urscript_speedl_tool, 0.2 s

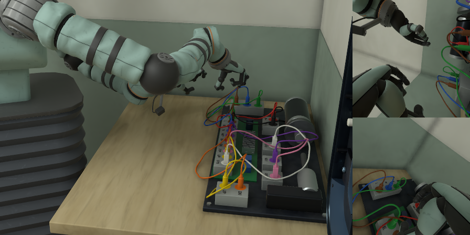R 165 510 1377, -3 98 21, 94 -4 34, 28, tips 13 12 90, 13 67 91, 5 37 62. L 78 528 1479, 72 41 56, -59 79 17, 29, tips 13 -11 91, 13 -68 91, 5 -36 62. Base. Camera 1484, 0 40 92, 100 -1 0

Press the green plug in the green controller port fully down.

speedl(in_tool([-0.017, -0.144, -0.104, -0.40, -0.49, 0.04]), a=5) # right
rq_move(167) # right
set_thumb([0.000, 0.000, 0.000]) # right
set_index([0.000, 0.000, 0.000]) # right
set_middle([0.000, 0.000, 0.000]) # right
speedl(in_tool([0.000, 0.000, 0.000, 0.00, 0.00, 0.00]), a=5) # left
rq_move(163) # left
set_thumb([0.000, 0.000, 0.000]) # left
set_index([0.000, 0.000, 0.000]) # left
set_middle([0.000, 0.000, 0.000]) # left
set_base([0.000, 0.000, 0.00])
